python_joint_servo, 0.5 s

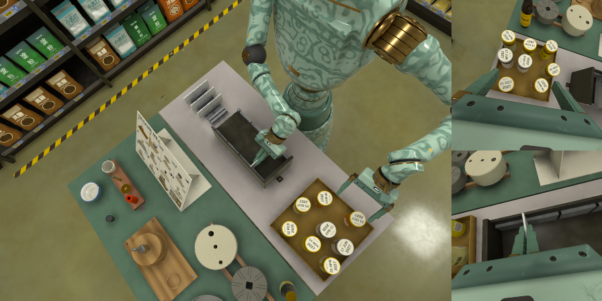R joints 42 -16 -77 65 20 -95 -72, 466 144 111, 70 0 -72, 0 -100 0, 3. L joints -35 52 39 126 76 -78 -143, 359 489 236, 60 4 -80, 8 -100 1, 110. Torso joints 430. Base. Camera 656 395 1173, -11 -33 -94, -76 64 -13
right.servo_j([0.737, -0.271, -1.352, 1.134, 0.342, -1.650, -1.261])
right.gripper.move(0.003)
left.servo_j([-0.611, 0.912, 0.673, 2.202, 1.327, -1.360, -2.491])
left.gripper.move(0.110)
torso.move(0.430)
base.move(0.000, 0.000, 0.000)

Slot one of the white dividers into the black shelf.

right.servo_j([0.739, -0.282, -1.373, 1.080, 0.325, -1.599, -1.257])
right.gripper.move(0.000)
left.servo_j([-0.608, 0.915, 0.670, 2.197, 1.328, -1.359, -2.492])
